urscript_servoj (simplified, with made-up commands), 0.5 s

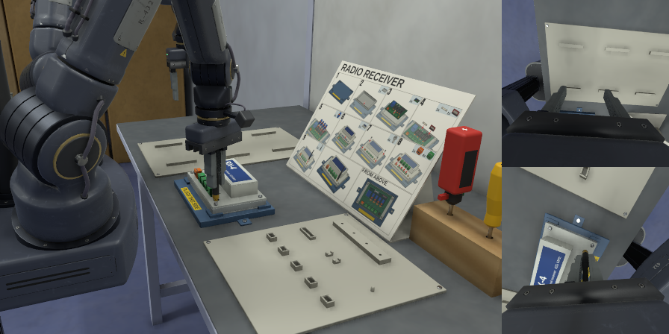R joints -26 36 6 120 -33 40 122, 340 -41 73, 0 0 -100, -88 -47 0, 12. L joints 17 11 6 108 -25 59 -89, 393 326 166, 0 0 -100, 100 -1 0, 72. Torso joints 522. Base. Camera 82 -869 443, 35 86 -37, 93 -37 0
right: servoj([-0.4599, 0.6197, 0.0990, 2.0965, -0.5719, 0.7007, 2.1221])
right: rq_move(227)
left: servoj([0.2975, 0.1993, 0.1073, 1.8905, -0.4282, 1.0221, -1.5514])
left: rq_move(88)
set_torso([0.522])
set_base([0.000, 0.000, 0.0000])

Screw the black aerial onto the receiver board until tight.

right: servoj([-0.5011, 0.6222, 0.0512, 2.0958, -0.5355, 0.6855, 2.3912])
right: rq_move(192)
left: servoj([0.2981, 0.1998, 0.1071, 1.8914, -0.4281, 1.0203, -1.5517])
set_base([0.000, 0.000, -0.0001])
